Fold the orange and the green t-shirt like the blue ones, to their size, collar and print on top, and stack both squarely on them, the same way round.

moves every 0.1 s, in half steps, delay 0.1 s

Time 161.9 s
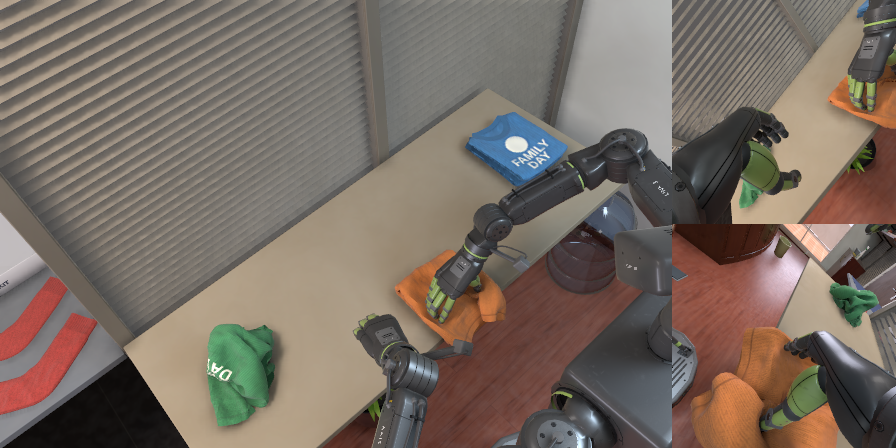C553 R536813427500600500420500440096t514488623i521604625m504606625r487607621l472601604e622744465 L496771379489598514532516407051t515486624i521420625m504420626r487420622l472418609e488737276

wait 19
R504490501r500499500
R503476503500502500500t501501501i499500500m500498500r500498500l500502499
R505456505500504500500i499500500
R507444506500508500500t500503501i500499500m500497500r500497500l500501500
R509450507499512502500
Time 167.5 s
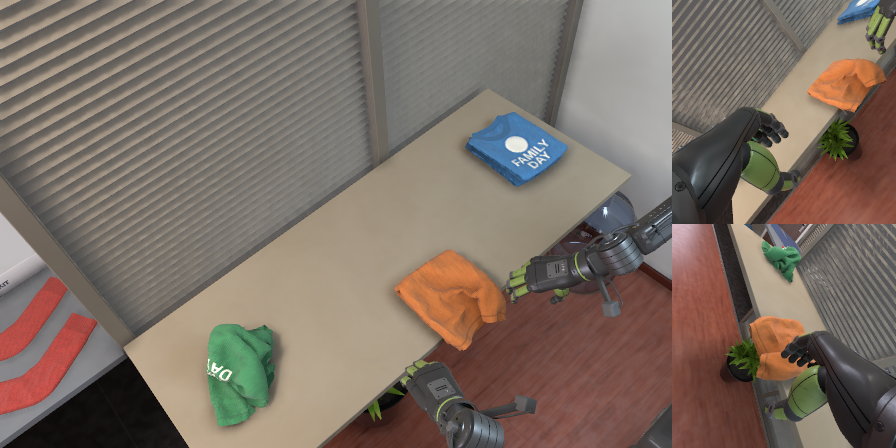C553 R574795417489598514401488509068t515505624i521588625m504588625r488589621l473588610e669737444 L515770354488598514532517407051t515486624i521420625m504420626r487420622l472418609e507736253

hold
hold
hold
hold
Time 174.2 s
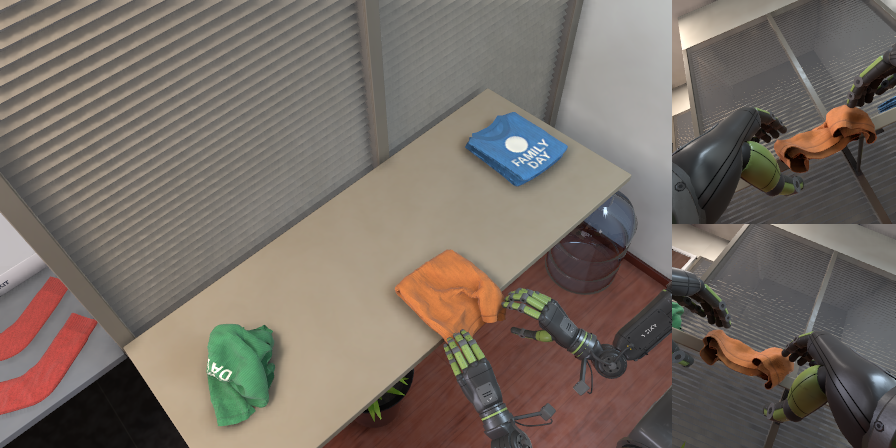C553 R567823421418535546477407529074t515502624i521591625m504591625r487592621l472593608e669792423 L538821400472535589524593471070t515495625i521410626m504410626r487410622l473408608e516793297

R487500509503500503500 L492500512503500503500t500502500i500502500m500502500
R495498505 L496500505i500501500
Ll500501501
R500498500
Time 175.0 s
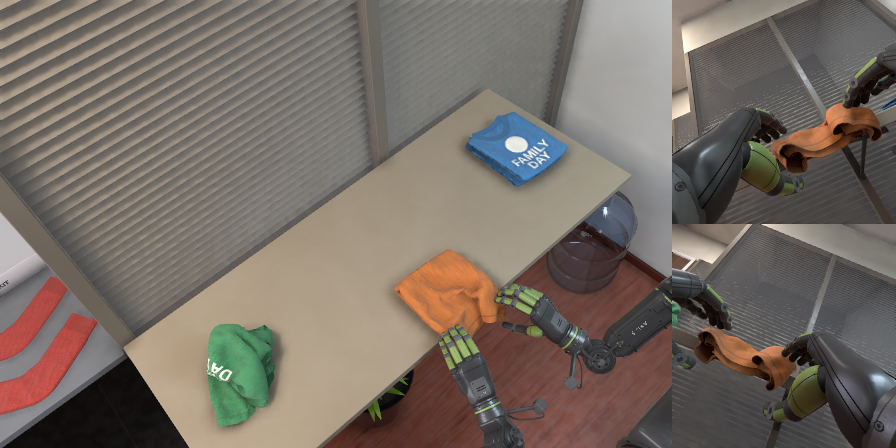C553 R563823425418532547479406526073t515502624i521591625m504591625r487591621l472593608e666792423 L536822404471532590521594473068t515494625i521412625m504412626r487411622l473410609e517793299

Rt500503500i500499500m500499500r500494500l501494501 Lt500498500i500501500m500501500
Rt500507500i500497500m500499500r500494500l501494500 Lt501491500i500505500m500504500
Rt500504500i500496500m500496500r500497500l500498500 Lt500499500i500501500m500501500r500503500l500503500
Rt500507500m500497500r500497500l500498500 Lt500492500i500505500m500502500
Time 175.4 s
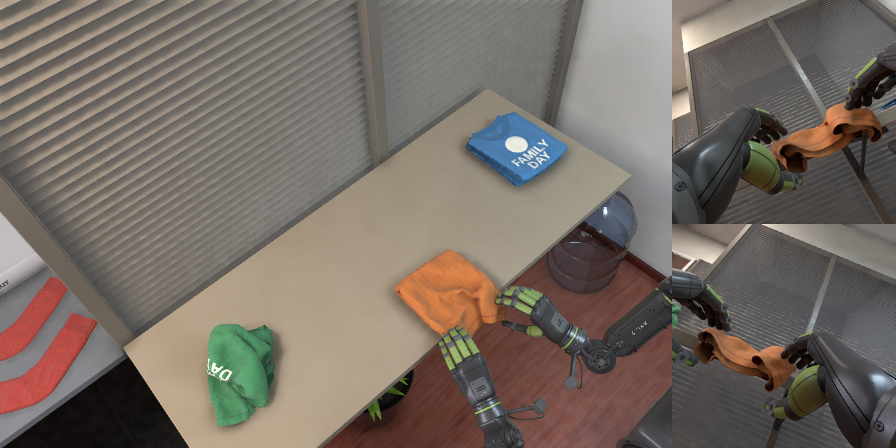C553 R563823425418532547479406526061t515510624i521585625m504587625r487583621l473584609e666792423 L536822404471532590521594473057t515487625i521416626m504415626r487414622l473413609e517793299

Rt500500501m500497500r500501500l500501500 Lt500502500i500501500m500502500r500503500
Rt500499500m500498500r500501500 Li500501500
Rt500501500i500499500m500499500r500495500l500496500 Lt500500499i500501500m500501500r500506500l500505500
Rt500508499i500496500m500499500r500495500 Lt500491499i500504500m500501500
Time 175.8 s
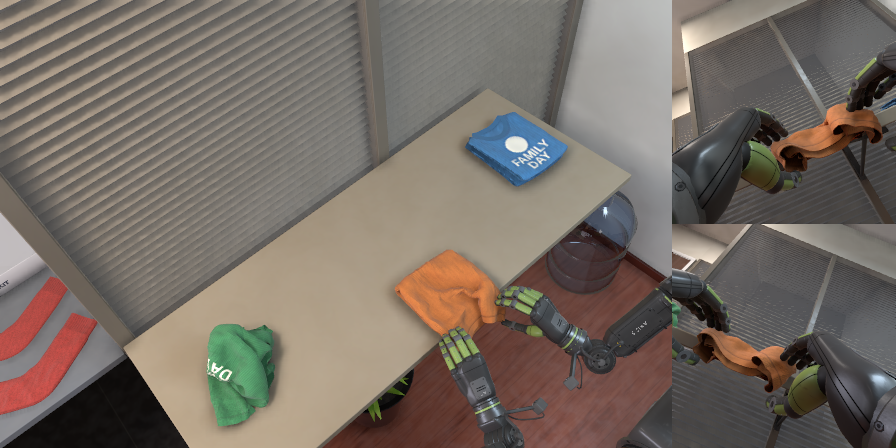C553 R563823425418532547479406526056t515512624i521582625m504583625r487583621l473584609e666792423 L536822404471532590521594473056t515488625i521418626m504417626r487417622l473416609e517793299

Rt500502500i500498500r500495500l500496500 Lt501485498i500507499m500503499
Rt500507500i500495500m500496500r500497500l500497500 Lt501486498i500508499m500504499r500502500l500502500
Rt500500501i500497500m500495500r500499500l500499500 Lt501488498i500508499m500506499r500504500l500504500
Rt500499500i501500500m500498500r500499500l500499500 Lt500495500i500505500m500505500r500505500l500505500
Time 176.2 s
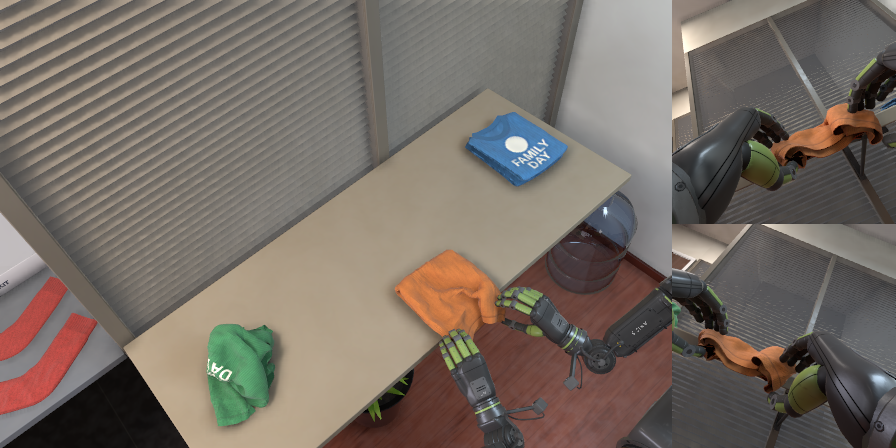C553 R563823425418532547479406526046t515518624i521578625m504581625r487577622l473579609e666792423 L536822404471532590521594473035t516473623i521426625m504420625r487423622l473421609e517793299

Rt500506499i500497500m500498500r500496500l500497500 Lt499500501i500502500m500504500r500506500l500505500
Rt501513498i500493499m500497499 Lt499503501r500505500l500504500
Rt501518497i499490499m500496499 Lm500502500
Rt501515497i500491499m500495499r500497500l500497500 Lt499505501i500499501r500499500l500499500
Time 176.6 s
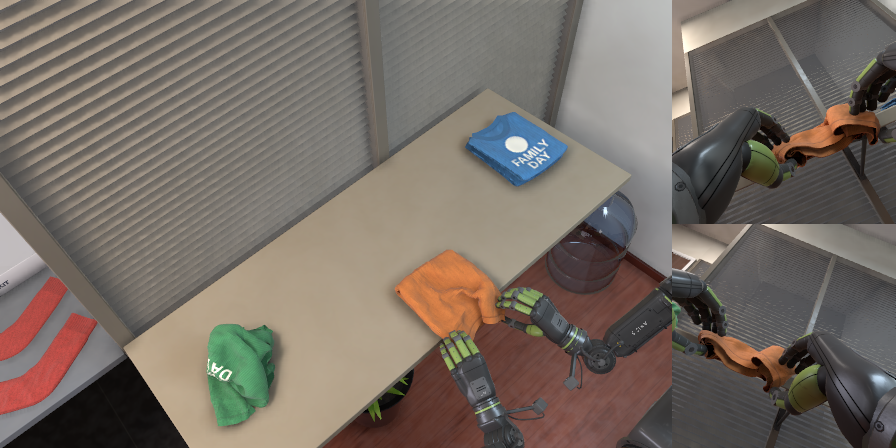C553 R563823425418532547479406526033t516526623i521573625m504577625r488573622l473576609e666792423 L536822404471532590521594473029t516471623i521429625m504425625r487429622l473427609e517793299

Rt501511497i500492499m500494499r500496500l500495500 Li500498501m500499501r500501500l500501500
Rt500505499m500495500r500495500l500494500 Lt500498500i500501500m500500501l500502500
Rt500503500i500496500m500495500r500495500l500495500 Lt501490498i500505499m500502500
Rt499500501r500496500l500496500 Lt501483496i500509498m500505499r500501500
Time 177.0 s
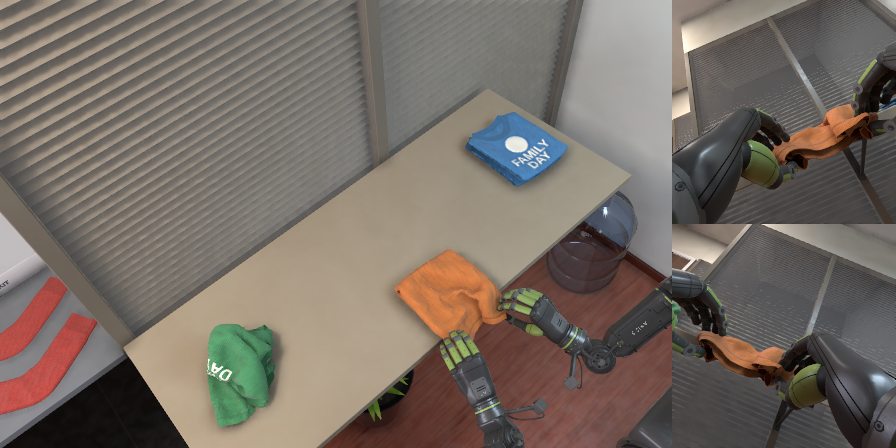C553 R563823425418532547479406526014t517539620i521564624m504571624r488569622l472571609e666792423 L536822404471532590521594473033t515474624i521428625m504425625r487430622l472428609e517793299

Rt500505499i500496499m500496500r500496500l500496500 Lt502477492i500513497m500507498r500502500l500502500
Ri500496499m500496500r500496500 Lt502481493i500511497m500507498r500503500l500503500
Rt501510496i500493498m500495499l500497500 Lt501487495i500509498m500506499r500504500l500504500
Rt500507498r500497500l500497500 Lt501490496i499508498m500505499r500504500l500504500
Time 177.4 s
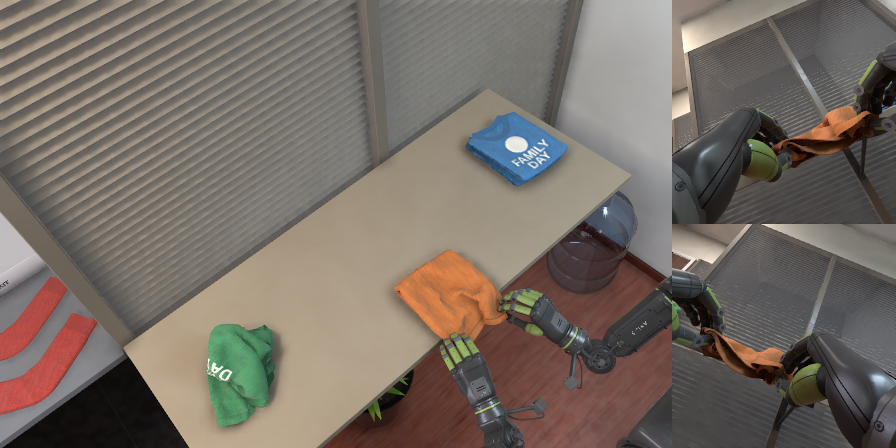C553 R563823425418532547479406526005t517543620i521560623m504565624r488563622l472566609e666792423 L536822404471532590521594473003t517453618i521439623m504433624r487433622l472431609e517793299

Rt501513495i499491498m500495499 Lt501490495i499510497m500505499r500503500l500503500
Rt501514494i499490497m500496499r500498500l500498500 Lt501489495i499511497m500505499r500503500l500503500
Rt502515493i499489496m500495499r500498500l500498500 Lt501488495
Rt502515493i500488496r500497500l500497500 Li500512496m500504499r500502500l500502500
Ri500487496m500496499 Lt502487494i500513496m500504499r500503500l500502500
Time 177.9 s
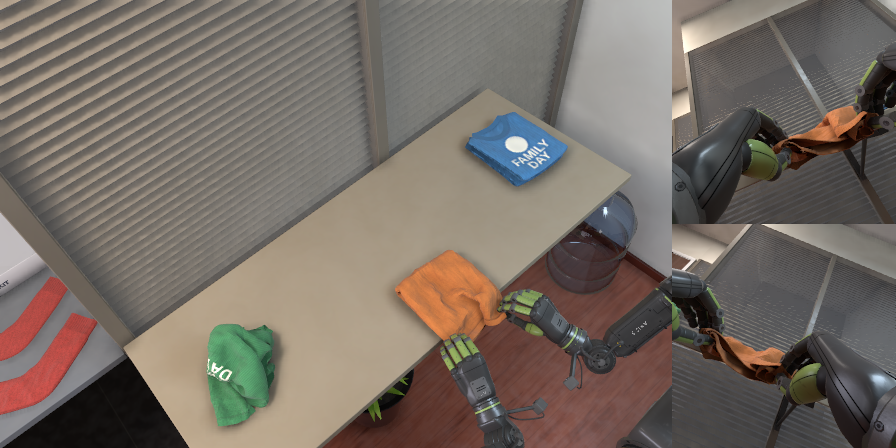C553 R563823425418532547479406526000t516545620i520560624m504561623r488561622l472563609e666792423 L536822404471532590521594473000t516453619i520439624m504437623r487437622l472435609e517793299

Rt502516493m501495499r500498500 Lt502486494l500502500
Ri499486495l500499500
Rt502517492m500495498r500498500l500498500 Li499514495m501505499r500502500l500502500
Rt502518492i499485495m500494498 Lt502485493i499515495
hold
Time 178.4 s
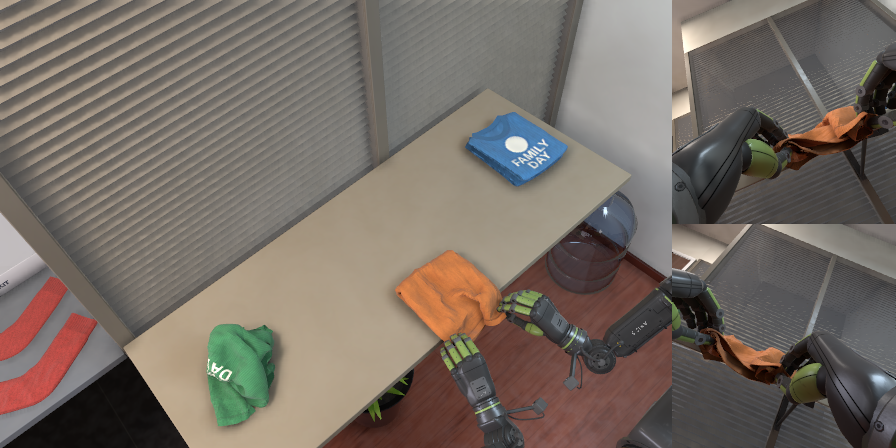C553 R563823425418532547479406526000t516545621i520560625m504560624r488557622l472558609e666792423 L536822404471532590521594473000t517452620i521438625m504438624r487441622l472439609e517793299

Rt502518491r500499500l500499500 Li499516495m500505498r500501499l500501500
Rt502519491i500483494m500493498r500498500l500498500 Lt502484492m500506498r500502499l500501500
Ll500501500
Rt502520490 Li499516494l500501500
Rm501493497r500498500l501499500 Li499517494m500506498r500501500l500501500
hold
Ri499483493l500499500 Lt502483492
Lt502482491r500501500l500501500
R502498499 L501496498
R504496499
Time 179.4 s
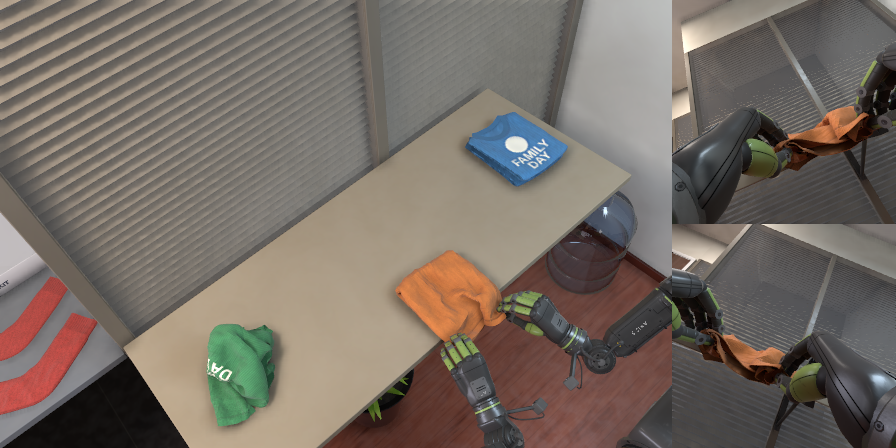C553 R563823425418532547479406526000t516545622i520559626m504559625r487553622l472555609e666792423 L536822404471532590521594473000t516453621i521439626m504439625r487443621l472442609e517793299

R506492502 L502494499
R508490502 L503490497e495494503
R510490503 L504490495
R510492503 L504492495
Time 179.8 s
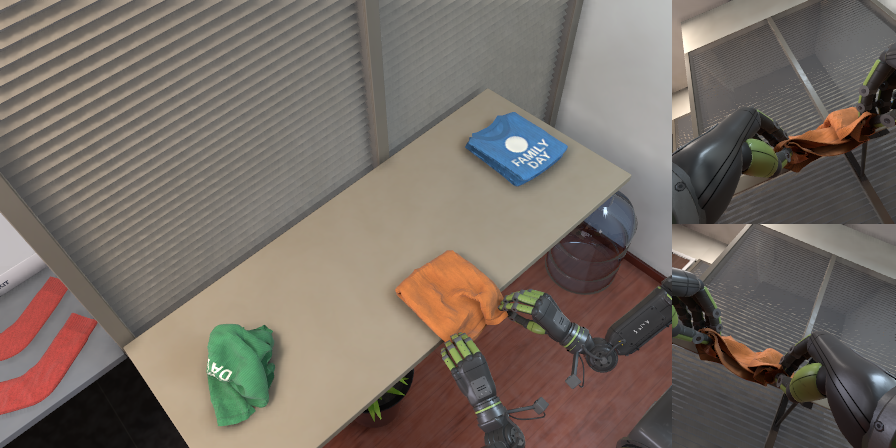C553 R564822425418532547479406526000t516545622i520559626m504559625r488553622l472555609e667791423 L536820404471532590521594473000t516453621i521439626m504439625r487444621l472442609e516793299

R510492501 L504492495
R510490501 L504490495
R510490501 L504492493
R511492499 L506494493
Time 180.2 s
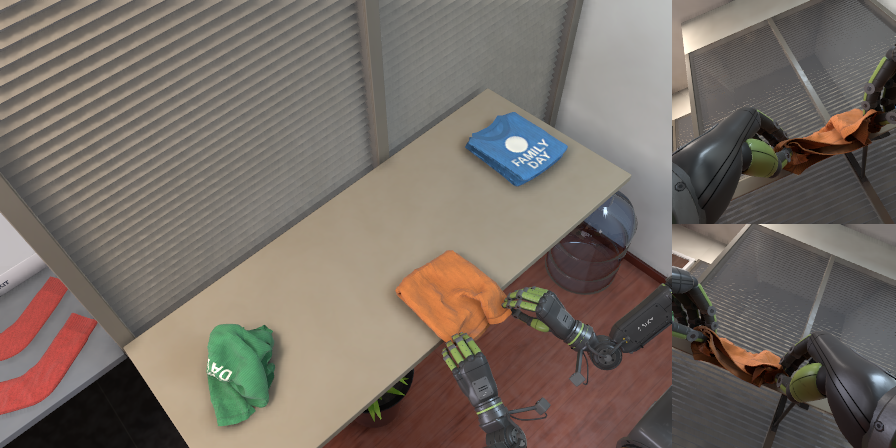C553 R566820426418532547479406526000t516545622i520559626m504559625r488553622l472555609e669790424 L536819403471532590521594473000t516452621i521439626m504439625r487444621l472442609e516792298

R511492499 L506494493
R511492499 L504494493
R511492499 L504494493m500506497
R511494497 L507496491
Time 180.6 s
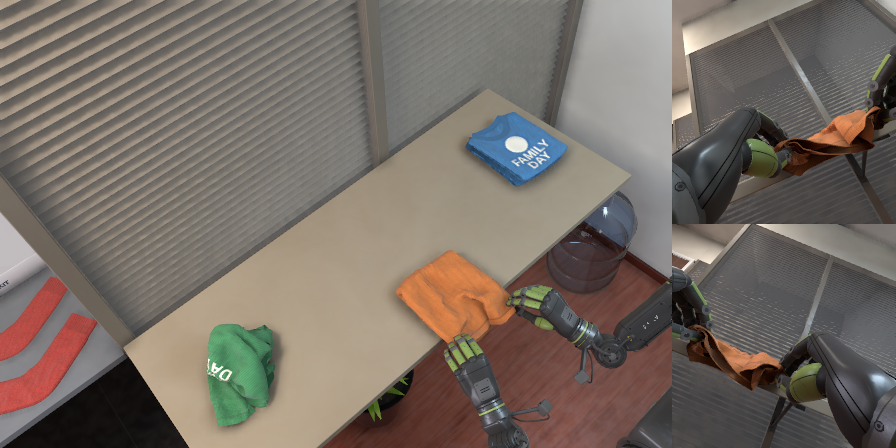C553 R568819426418532547479406526000t516545622i520559626m504559625r488553622l472555609e671789424 L537818402471532590521594473000t516452621i521439626m504439625r487444621l472442609e515792298

R512494495 L507496491
R512494495 L507496491
R512494495 L505498491
R510496495 L505498491
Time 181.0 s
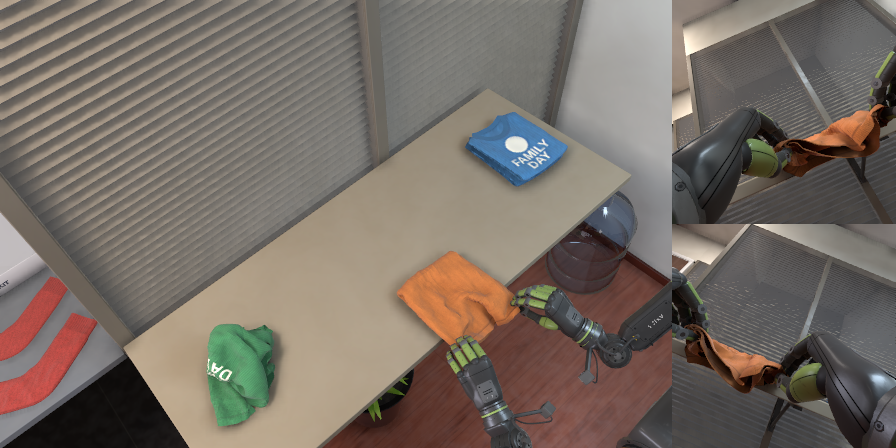C553 R570818425418532547479406526000t516545622i520559626m504559625r488553622l472555609e673788425 L538818400471532590522594473000t516452621i521439626m504440624r487444621l472442609e515792297

R510496495 L507498491
R510496493e503494505 L506496493
R510496493 L506496493
R507496496 L504498495
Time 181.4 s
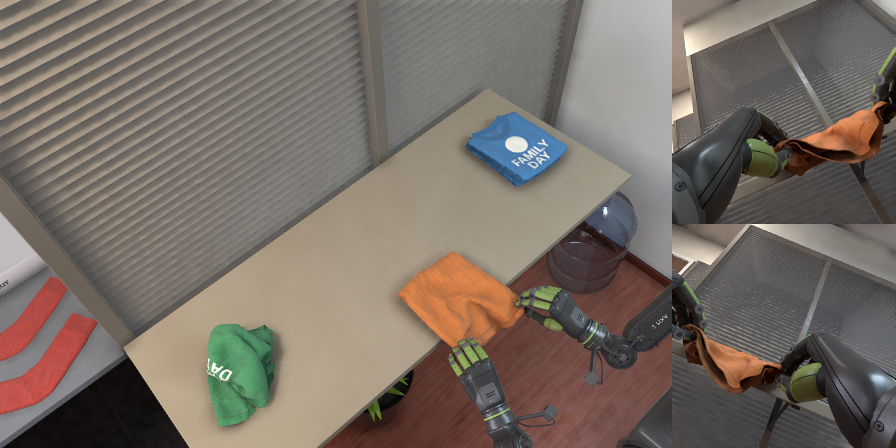C553 R572818424418532547479406526000t516545622i520559626m504559625r488553622l472555609e675787425 L539818399471532590521594473000t516452621i521439626m504440624r487444621l472442609e516792296

R505498495 L504498495
hold
hold
hold
R498494499 L498494499
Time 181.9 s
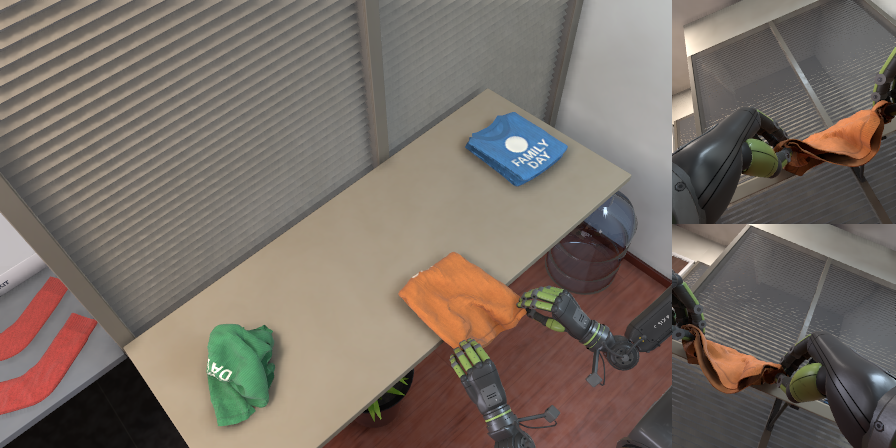C553 R573818424418532547479406526000t516545622i520559626m504559625r488553622l472555609e675787425 L540818398471532590521594473000t516452621i521439626m504440624r487444621l472442609e516792295

R496490501498500499500 L498488501499500498500
R491480502495500496500 L495480505497500497500
R487472502495500495500 L492472506495500496500
R481464507493500494500 L489464509491500493500
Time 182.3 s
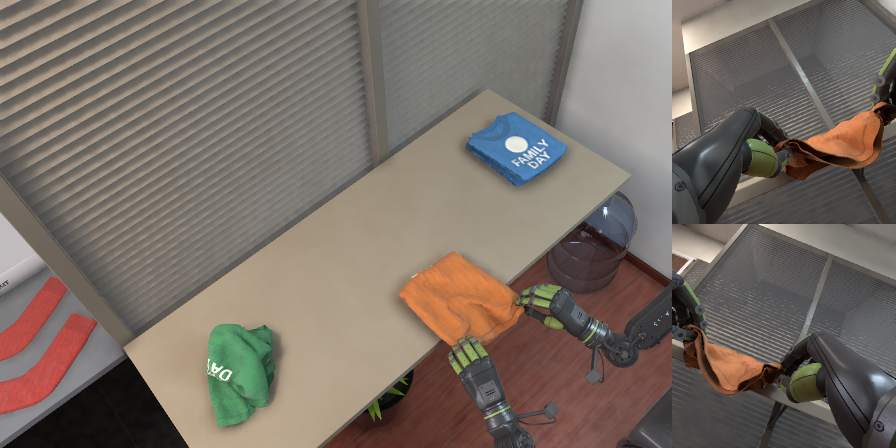C553 R572815424418534546477407529000t516545622i520559626m504559625r488553622l472555609e675786426 L539815399471534589523593472000t516452621i521439626m504440624r487444621l472442609e515791295

R477458508490500491500 L485456515490500491500e477472502
R474452511488500490500 L482450520488500490500
R470448516488500490500 L479448521486500490500
R471448521488498490500 L477446523487500488500
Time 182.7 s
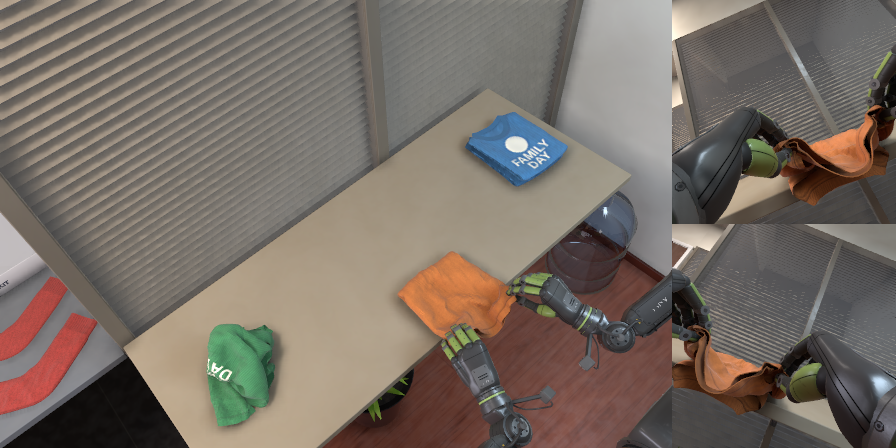C553 R566807427421543543471411536000t516545622i520559626m504559625r488553622l472555609e675782429 L535806403474544586529589464000t516453621i521439626m504440624r487444621l472442609e510786295

R473450523489498488500e488464526 L476448526487500488500
R473452528487500488500e486460527 L475450530487500488500
R472452532485500487500 L472450532485500487500
R471450535483500487500 L470450533485500487500e476454526
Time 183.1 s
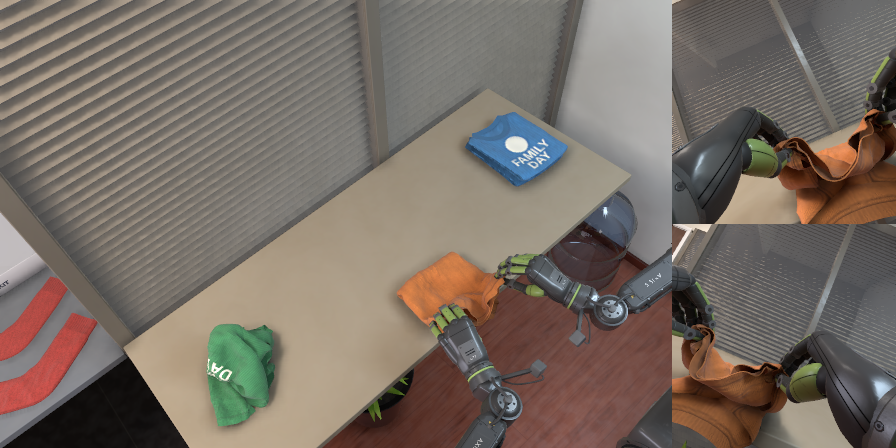C553 R561798432424552539465417543000t516545622i520559625m504559625r488553622l472555609e673775434 L531797408478553582536582456000t516453621i521439626m504440624r487444621l472442609e506779297

R469452537484500485500 L469452535485498487500
R468454539485500485500m500493497 L469454537485498487500m501506498
R468458539485500487500 L468458539483500487500
R466464538485500487500 L466464540483500487500
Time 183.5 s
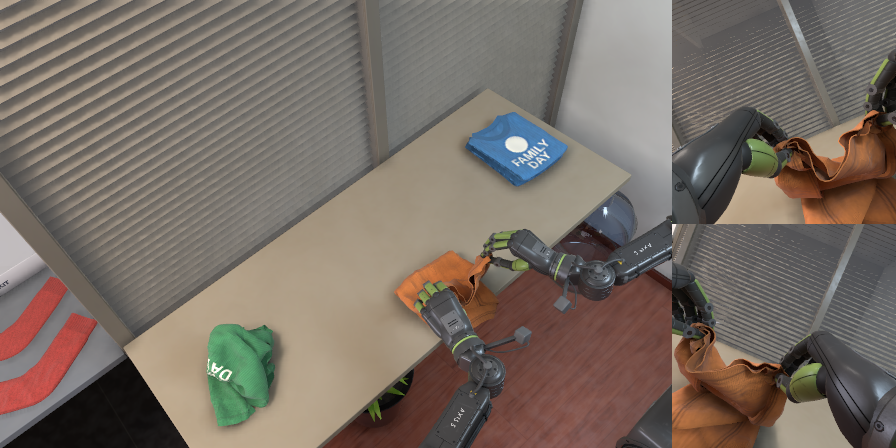C553 R553787441431565531456428554000t516545622i520559625m504559625r488553622l472555609e670766439 L523787417484566573544571446000t516453621i521439626m504440624r487444621l472442609e501770303

R466470540483500487500e468452518 L466470540485500485500r500501500e488454534
R465476542484500485500 L466478540484500485500e490454535
R465482542484500485500 L466482540484500485500e493458533
R465486542484502485500 L466486540484500485500i499517494e496458536
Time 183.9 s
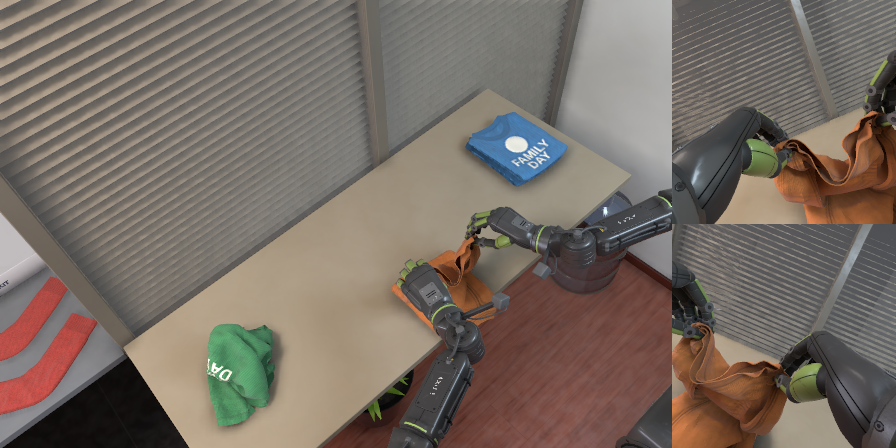C553 R547782449437574523450438561000t516545622i520559625m504559625r488553622l472555609e664756443 L517782425491575566550561438000t516453621i521439626m504440625r487445621l472442609e498760310

R465486542482502484500 L466486540483500487500
R465486542482500484500 L463486541481500486500
R465488544484500485500 L463488543482500484500t503481490l501501500
R462490545484500485500 L463488543484500485500i500517493
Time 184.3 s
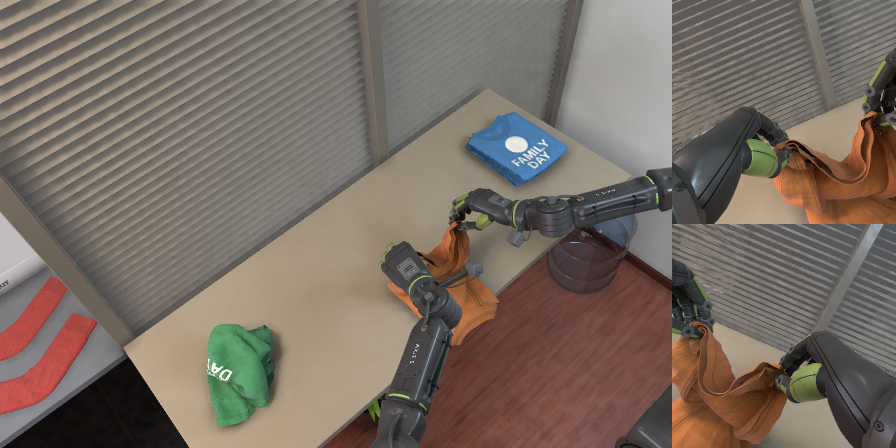C553 R538780459447584511443455569000t516545622i520559625m504559625r488553622l472555609e655747445 L508780436500585553556544430000t516453621i520439626m504440624r487445621l472442609e498751318

R462490545484500485500 L463490543484498485500
R465490542483500487500 L466492540483498487500
R469492537485502487500 L471492535487500488500
R475494528490502491500 L475494528490500491500
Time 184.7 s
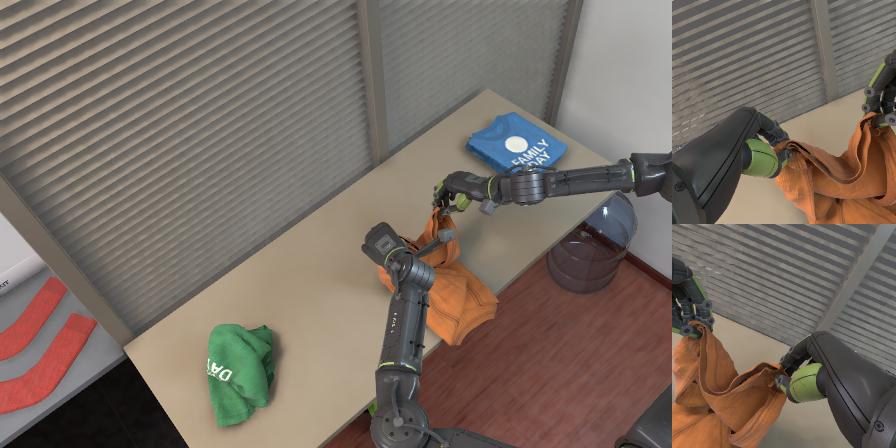C553 R530779469456590499439471574000t516545622i520559625m504559625r488553622l472555609e645739444 L501779445509590542560528426000t516453621i521440626m504440624r487445621l473443609e501743328

R481494522491500493500e459486490 L481496522491500493500e518484538
R488498513495500496500 L488496513495500496500
R494496507497500497500 L494496507497500497500
R499498502
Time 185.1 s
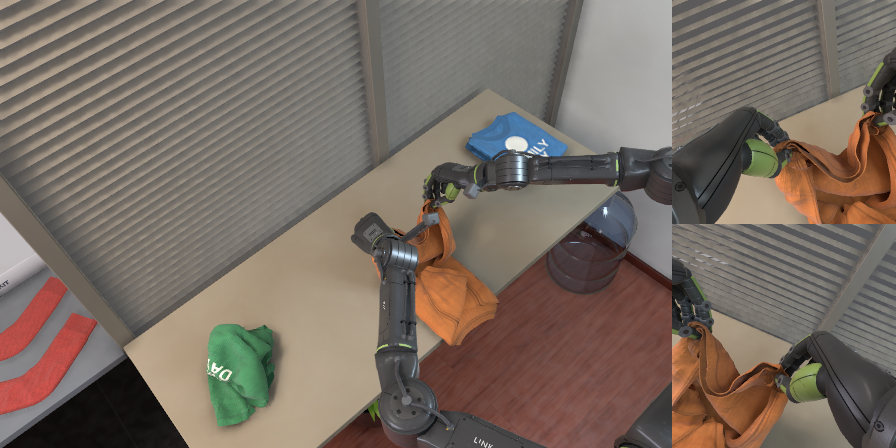C553 R527778473460591494438478575000t516545622i520559625m504559625r488553622l472555609e637736442 L497778450514592537561522424000t516453621i521440626m504440624r487445621l473443609e504740335

L501498498
hold
hold
hold
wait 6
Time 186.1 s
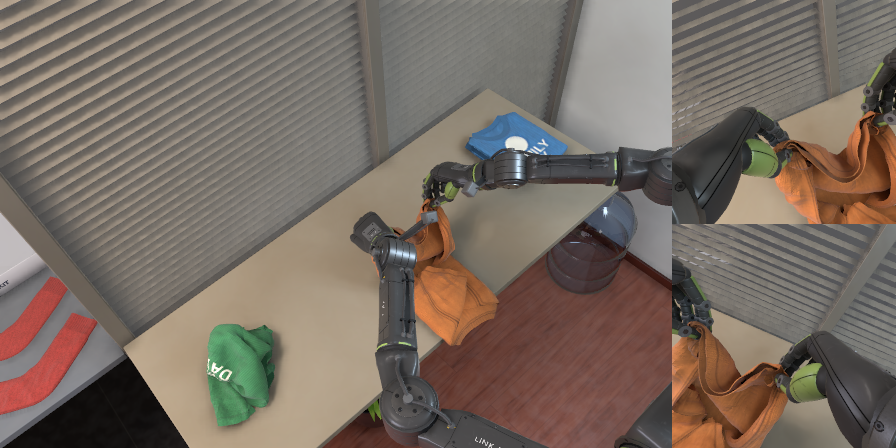C553 R526778474461592493438479575000t516545622i520559625m504559625r488553622l472555609e636736442 L497779450514592537561521424000t516453621i521440626m504440624r487445621l473443609e504740336

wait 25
L501496496
R504496495 L502494494
R505492495 L502492492
R507490496502500501500 L501490490501500502500
R510490495 L501490488
R509490492 L501490488
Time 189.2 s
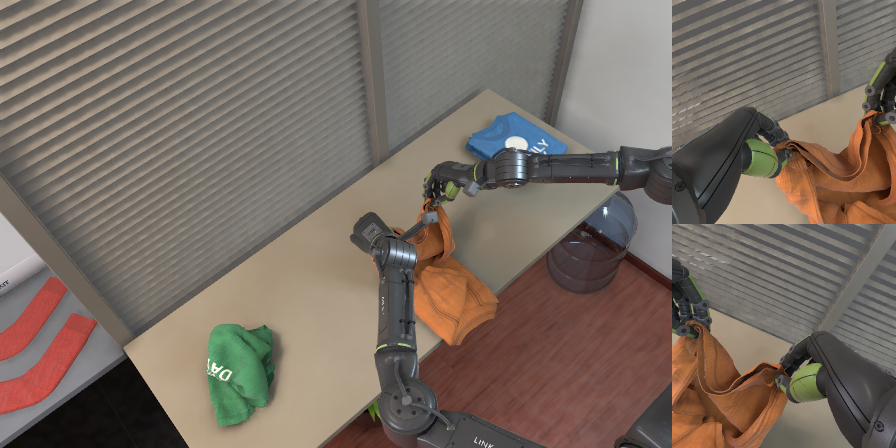C553 R527777474461592494438478575000t516545622i520559625m504559625r488553622l472555609e637735442 L497777449514592537561521424000t516453621i521440626m504440624r487445621l473443609e504740335

R508490494501500502500 L503490488502500501500
R508490494 L501490490
R508492494 L501490490
R508490494 L501490488502500501500
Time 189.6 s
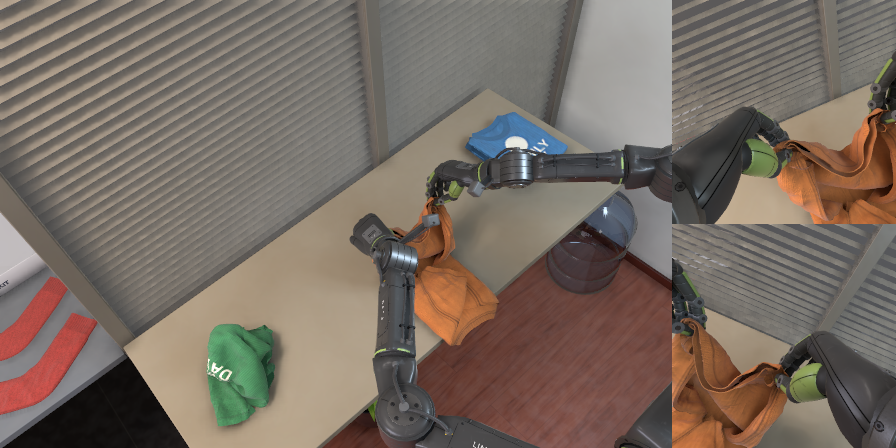C553 R528776473460591495438477575000t516545622i520559625m504559625r488553622l472555609e639735443 L497776447513592538561523424000t516453621i521440626m504440624r487445621l473443609e502739332

R508490494502500501500 L501490488
R508488494 L501490488
R508490494 L501490488501500502500
R508490494501500502500 L501490488
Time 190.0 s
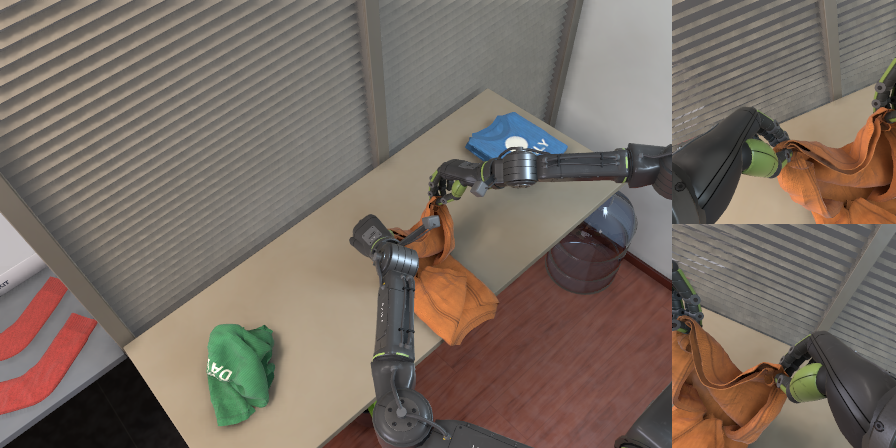C553 R530774472460591496438476575000t516545622i520559625m504559625r488553622l472555609e641734443 L496774445513591539561523425000t516453621i521440626m504440624r487445621l473443609e501739330

R508490494 L503490490
R508490494 L501490490
R508490494502500501500 L501490488502500501500
R508490494 L501490488
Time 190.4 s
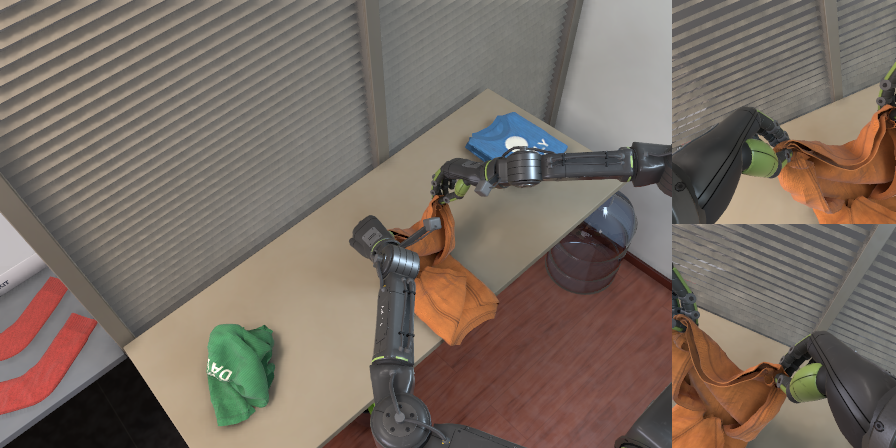C553 R531773471458591496439475575000t516545622i520559625m504559625r488553622l472555609e643734444 L496773444512591539561524425000t516453621i521440626m504440624r487445621l473443609e500738328

R505490495 L501490490
R505492495 L500490492501500502500
L502494494
hold
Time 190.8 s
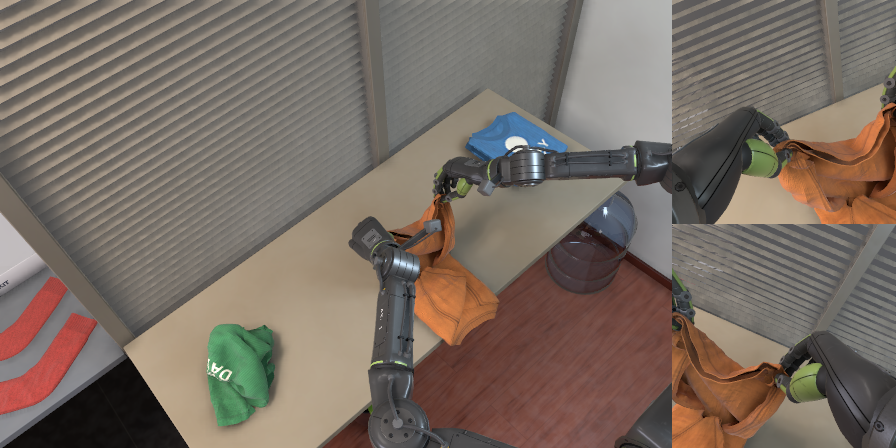C553 R532771471458591497439474575000t516545622i520559625m504559625r488553622l472555609e644733444 L496771442511591540561526425000t516453621i521440626m504440624r487445621l473443609e500738326

hold
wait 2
R503498497
R504496495 L504496495
R504496493 L504496493 B502500500
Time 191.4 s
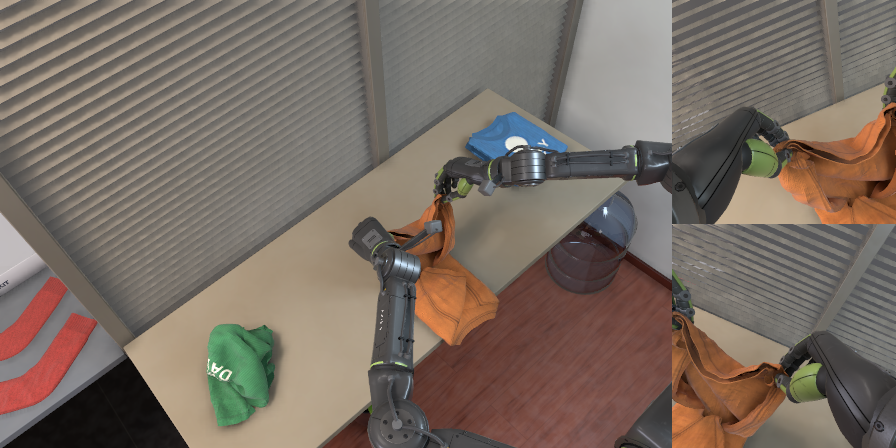C553 R532771471458591497439474575000t516545622i520559625m504559625r488553622l472555609e644733444 L496771441511591540561526425000t516453621i521440626m504440624r487445621l473443609e500738326

R507496491 L507496491 B504500500
R507500491 L509498492 B505500500
R507500491 L509500492 B505500500
R510498488 L509498490 B506500500
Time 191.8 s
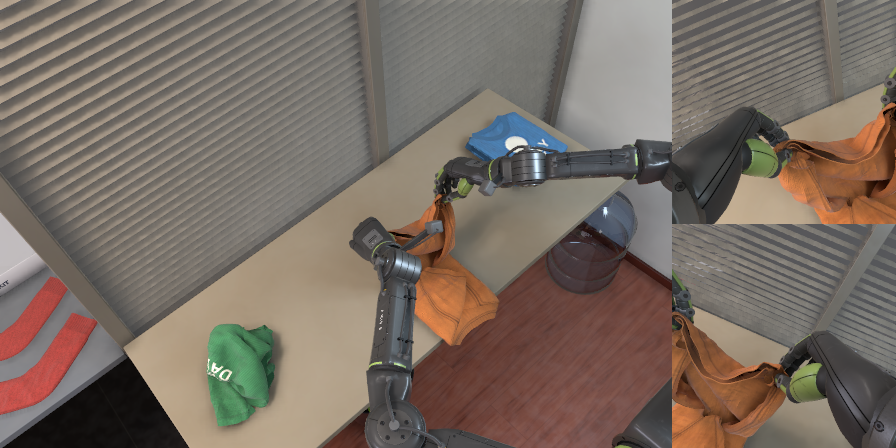C553 R532771470458591497439474575000t516545622i520559625m504559625r488553622l472555609e644733445 L496771441511591541561526425000t516453621i521440626m504440624r487445621l473443609e498738326

R513496485e508494502 L511498484 B507500500
R513498483 L513498483 B508500500
R513498485 L513498483 B509500500
R515498484 L515498484e496494491 B510500500
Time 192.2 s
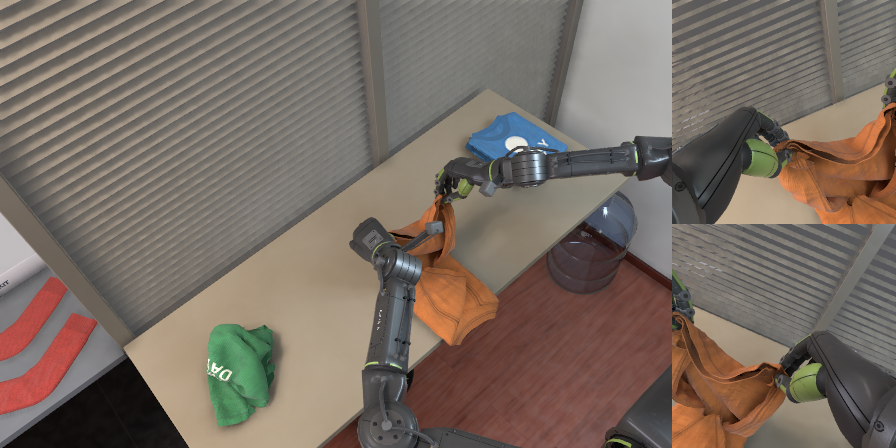C553 R533771470458591497439474575000t516545622i520559625m504559625r488553622l472555609e645732448 L496771441511591541561526425000t516453621i521440626m504440624r487445621l473443609e496738326

R516498482 L515498484 B511500500
R518498480 L516496480 B512500500
R519496478 L519496478 B513500500
R517496476 L519498478 B514500500
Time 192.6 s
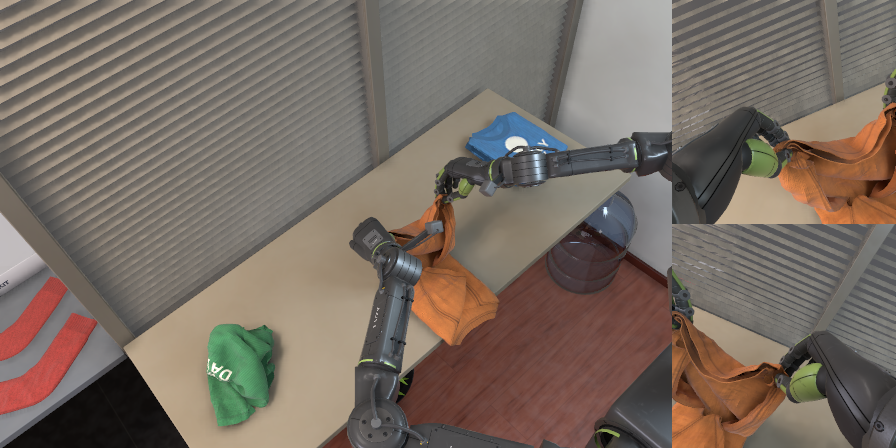C553 R533771470458591497439474575000t516545622i520559625m504559625r488553622l472555609e645733452 L496771441511591540561526425000t516453621i521440626m504440624r487445621l473443609e492737327

R519498476 L519498476 B514500500
R521500477 L521498477 B514500500
R522498475 L522498475 B515500500
R522496473 L522498473 B516500500
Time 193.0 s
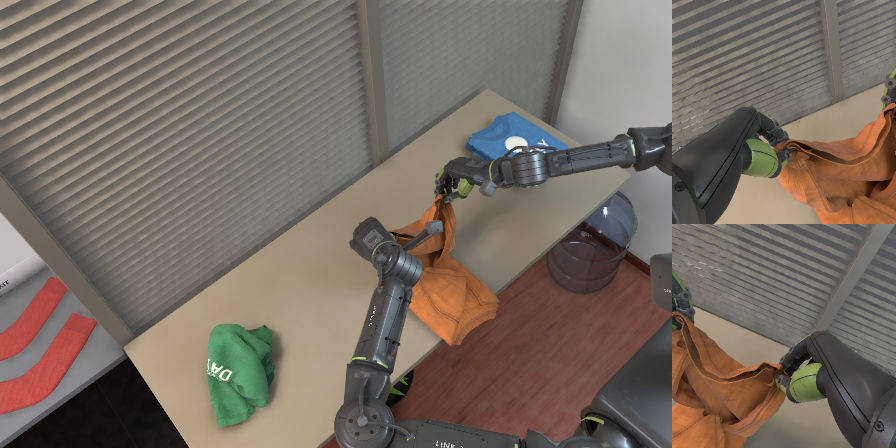C553 R533771470458591497439474575000t516545622i520559625m504559625r488553622l472555609e645733457 L496771441511591541561526425000t516453621i521440626m504440624r487445621l473443609e487738328

R520498473e514496502 L522498473 B516500500
R522500473500500500500e516496501 L522498473 B516500500
R524498474e516498501 L522498473 B517500500
R525496472e516500501 L525498472 B517500500
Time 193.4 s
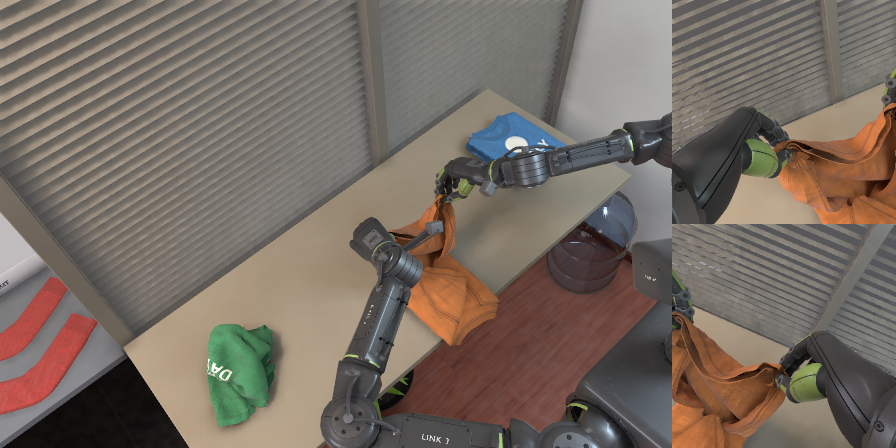C553 R533771470458591497439474575000t516545622i520559625m504559625r488553622l472555609e645733462 L497771441511591541561526425000t516453621i521440626m504440624r487445621l473443609e481738329

R522496473e515500500 L524498474 B517500500
R523498471e515500500 L524498474 B517500500
R525498472 L523498471 B517500500
R525498472 L523498471 B517500500
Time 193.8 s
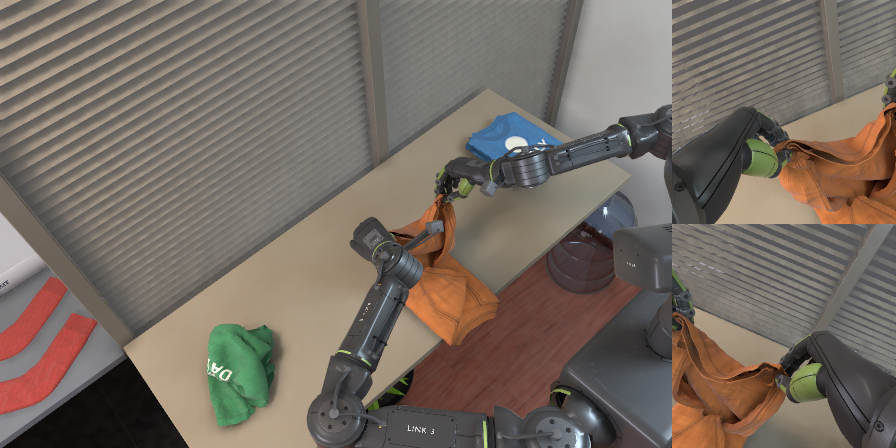C553 R533771470458591497439474575000t516545622i520559625m504559625r488553622l472555609e644733468 L496771441511591540561526425000t516453621i521440626m504440624r487445621l473443609e476738332

R523498469 L525498472e498492487 B517500500
R523498471 L524498474e496490486 B517500500
R522498473 L524498474e498496487 B517500500
R522498473 L522496473e497500489 B517500500
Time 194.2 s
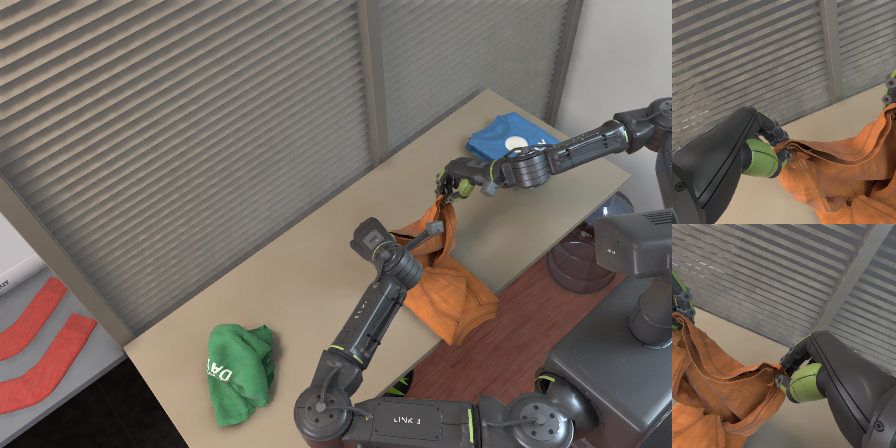C553 R533771470458591497439474575000t516545622i520559625m504559625r488553622l472555609e643733473 L497771441511591541561526425000t516453621i521440626m504440624r487445621l473443609e471737334

R522498473 L522498473e497502489 B516500500
R522498475 L522498475 B515500500
R522498475 L522498475 B515500500
R521496477 L520496474 B515500500
